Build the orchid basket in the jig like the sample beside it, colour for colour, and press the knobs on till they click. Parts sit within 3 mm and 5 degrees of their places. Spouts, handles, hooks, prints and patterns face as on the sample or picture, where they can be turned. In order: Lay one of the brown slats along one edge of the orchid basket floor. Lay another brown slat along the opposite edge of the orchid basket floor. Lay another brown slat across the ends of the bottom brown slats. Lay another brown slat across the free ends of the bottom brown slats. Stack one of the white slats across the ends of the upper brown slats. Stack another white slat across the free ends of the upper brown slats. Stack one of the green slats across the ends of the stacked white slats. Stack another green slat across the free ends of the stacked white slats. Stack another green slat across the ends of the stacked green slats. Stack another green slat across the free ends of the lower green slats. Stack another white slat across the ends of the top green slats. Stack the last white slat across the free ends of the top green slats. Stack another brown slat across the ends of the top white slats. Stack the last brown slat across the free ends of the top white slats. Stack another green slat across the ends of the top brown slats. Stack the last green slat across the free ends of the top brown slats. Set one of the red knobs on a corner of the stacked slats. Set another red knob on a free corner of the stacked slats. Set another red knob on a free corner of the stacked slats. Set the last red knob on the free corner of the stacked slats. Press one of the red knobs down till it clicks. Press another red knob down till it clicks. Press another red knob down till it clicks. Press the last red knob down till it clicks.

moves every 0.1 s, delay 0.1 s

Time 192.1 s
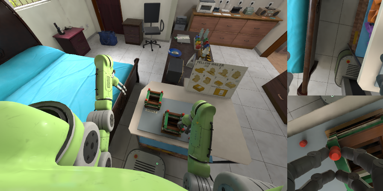C555 R567663298499600500418500558016t518484647i518516647m482508644r482491643e548623226 L446642360500600500599500489126t518574647i518426647m482426647r482574647e452604287

R500497499t500496500m500509502r500491502
R501493500t500497500i500503500m500509502r500491502
R501485502m500506502r500494502
R504478506m500504501r500496501
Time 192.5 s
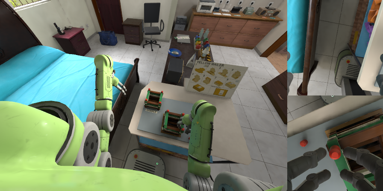C555 R567660298499600500418500558024t518480647i518520647m482518646r482482646e549621227 L446642360500600500599500489126t518574647i518426647m482426647r482574647e452604287

R510478515r500498501
R518485522
R528500525
R535513521
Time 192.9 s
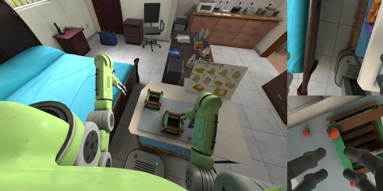C555 R575655307499600500418500558025t518480647i518520647m482520646r482480647e552617238 L446642360500600500599500489126t518574647i518426647m482426647r482574647e452604287

R532520505
R524522486501500499500
R514522466
R499499498500500500500
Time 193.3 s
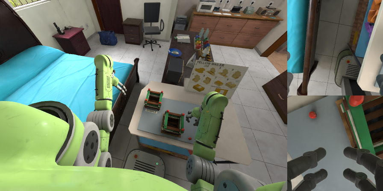C555 R586664302499600500418500558025t518480647i518520647m482520646r482480647e553622235 L446642360500600500599500489126t518574647i518426647m482426647r482574647e451604286

hold
hold
hold
hold
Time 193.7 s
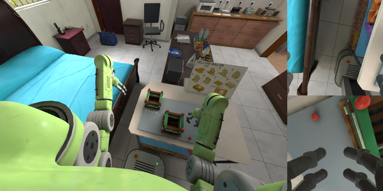C555 R585662307499600499418500558025t518480647i518520647m482520646r482480647e554621239 L446643360500600500599500489126t518574647i518426647m482426647r482574647e452604287

hold
R500499497 L500497497
Re500498499 L500495498e500496501
Re499496499 L500491500e501491501
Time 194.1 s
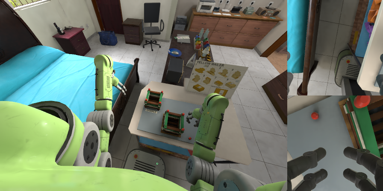C555 R585662307499600500418500558025t518480647i518520647m482520646r482480647e554621240 L446642360500600500599500489126t518574647i518426647m482426647r482574647e452603287

R500501500e499495499 L500487500e500487501
Re499495499 L500484499e500485500
Re499496498 L500483499e500485501
Re499496498 L500485499e500487501
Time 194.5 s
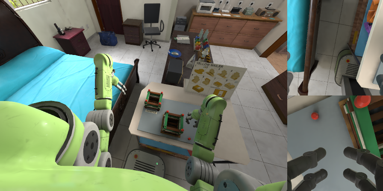C555 R585666307499600499418500558025t518480647i518520647m482520646r482480647e554622239 L446640360500600500599500489126t518574647i518426647m482426647r482574647e452601287

Re500496499 L500487498e500488500
Re499494498 L500487498e501488500
R500499499e499494499 L500487499e500487501
Re499493498 L500487499e500487501
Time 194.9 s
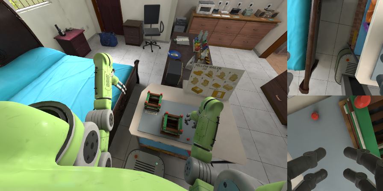C555 R585671307499600499418500558025t518480647i518520647m482520646r482480647e554625238 L446640360500600500599500489126t518574647i518426647m482426647r482574647e452601287

Re499492498 L500487499e500487501
R500499499e499493498 L500488499e500489500
Re499494499 L500492499e501492500
Re499496499 Le501496500
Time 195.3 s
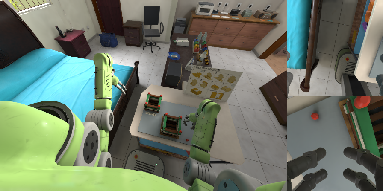C555 R584677307499600499418500558025t518480647i518520647m482520646r482480647e553628238 L446640360500600500599500489126t518574647i518426647m482426647r482574647e452602287

Re499498499 Le500499500
hold
hold
R506505492
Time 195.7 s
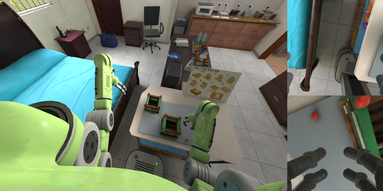C555 R585678306499600500418500558025t518480647i518520647m482520646r482480647e553628238 L446641360500600500599500489126t518574647i518426647m482426647r482574647e452602287

R511511483501500499500e496500488
R508515471e490502477 Le500498501
R502517462
R498525465
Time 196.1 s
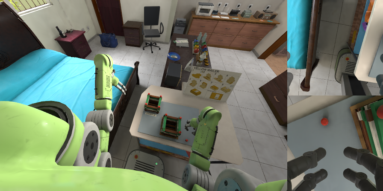C555 R587686294500600501418500558025t518480647i518520647m482520646r482480647e549630228 L446641360500600500599500489126t518574647i518426647m482426647r482574647e452602287

R498532476
R498531487
R499525495
R500514499
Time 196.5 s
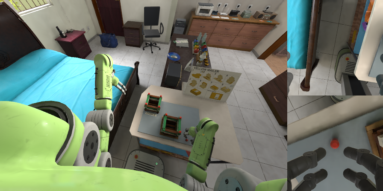C555 R587698289500600500418500558025t518480647i518520647m482520646r482480647e546633223 L446641360500600500599500489126t518574647i518426647m482426647r482574647e452602287

hold
hold
hold
R499506498
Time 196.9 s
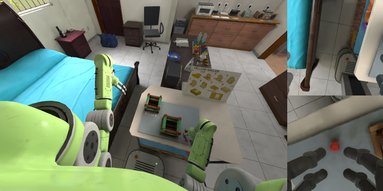C555 R587699289500600500418500558025t518480647i518520647m482520646r482480647e546634223 L446641360500600500599500489126t518574647i518426647m482426647r482574647e452602287

R499512498
R500514499
R500513499
R500507499
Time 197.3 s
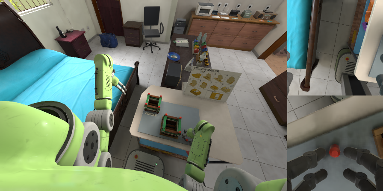C555 R586705288500600500418500558025t518480647i518520647m482520646r482480647e546635223 L446641360500600500599500489126t518574647i518426647m482426647r482574647e452602287

hold
R500499499500500500500
hold
Rt500503500i500497500m500498500r500503500
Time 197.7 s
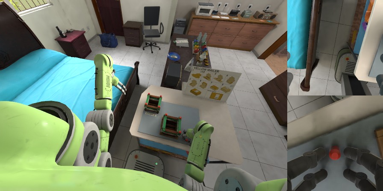C555 R586705289500600500418500558024t518480647i518520647m482520646r482480647e546635223 L446641360500600500599500489126t518574647i518426647m482426647r482574647e452602287

R500501499t500505500i500495500m500496500r500505500
Rt500505500i500495500r500505500
Rt500505500i500495500m500496500r500505500
Rt500505500i500495500m500496500r500505500
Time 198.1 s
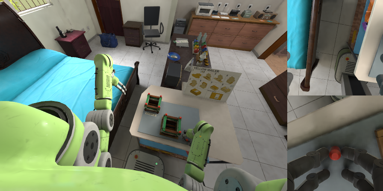C555 R586705288500600500418500558015t518485647i518516647m482516646r482485647e546635223 L446641360500600500599500489126t518574647i518426647m482426647r482574647e452602287

Rt500500499i500499500m500496500
Rt500502499i500497499m500499500r500501499
Rt500507497i500490496m500493497r500507497
Rt500512496i500483493m500487494r500514494
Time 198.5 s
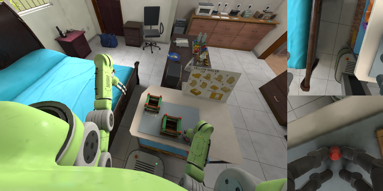C555 R586705289500600500418500558012t518486646i518515647m482512646r482489646e546635223 L446641360500600500599500489126t518574647i518426647m482426647r482574647e452602287

R500498499t500514494i500479490m500484492r500517492
R500496500i500480491
R501488500t500514494i500479491m500489495
R501477501i500480491
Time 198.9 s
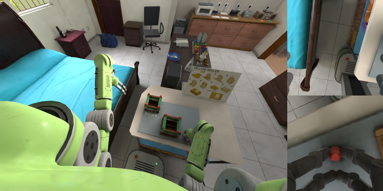C555 R586703289500600500418500558010t518487646i518514646m482507643r482495643e546635223 L446641360500600500599500489126t518574647i518426647m482426647r482574647e452602287

R501465506
R501456511
R499454516
R495456522
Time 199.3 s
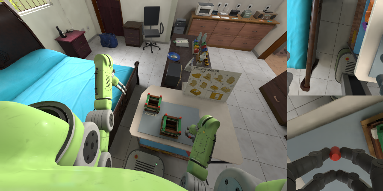C555 R587685293500600500418500558010t518488646i518514646m482507643r482495643e548631227 L446641360500600500599500489126t518574647i518426647m482426647r482574647e452602287

R487464529
R478472534
R471482535
R466489533
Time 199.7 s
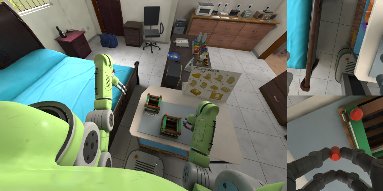C555 R576672310500600500418501558010t518488646i518514646m482507643r482495643e552627237 L446641360500600500599500489126t518574647i518426647m482426647r482574647e452602287

R460492524
R454492513e494495507
R453492498
R453494486
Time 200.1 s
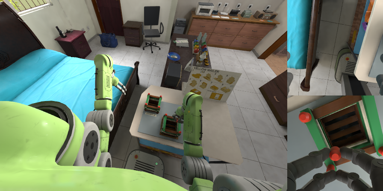C555 R559670314501600500418501558010t518488646i518514646m482507643r482495643e550626240 L446642360500600500599500489126t518574647i518426647m482426647r482574647e452603286

R456500481
R462506481
R474514486
R488517492
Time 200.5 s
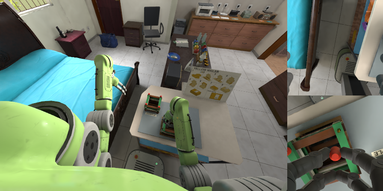C555 R543673308501600500418501558010t518488646i518514646m482507643r482495643e549629234 L446642360500600500599500489126t518574647i518426647m482426647r482574647e452603287

R496511497
hold
hold
hold
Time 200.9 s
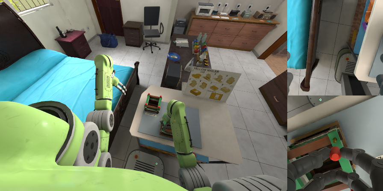C555 R541676307500600500418500558010t518488646i518514646m482507643r482495643e548630232 L446642360500600500599500489126t518574647i518426647m482426647r482574647e452603286

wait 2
R501500499
hold
R501500499
hold
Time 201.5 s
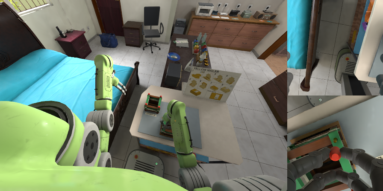C555 R542676307500600500418500558010t518488646i518514646m482507643r482495643e548630232 L446642360500600500599500489126t518574647i518426647m482426647r482574647e452603287

hold
R498501496
R496502493
R496503493
R497504494
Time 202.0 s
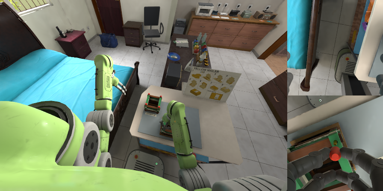C555 R541676306500600500418500558010t518488646i518514646m482507643r482495643e548631230 L446642360500600500599500489126t518574647i518426647m482426647r482574647e452603287

R498506496
R499507498
R500508499
R500508499
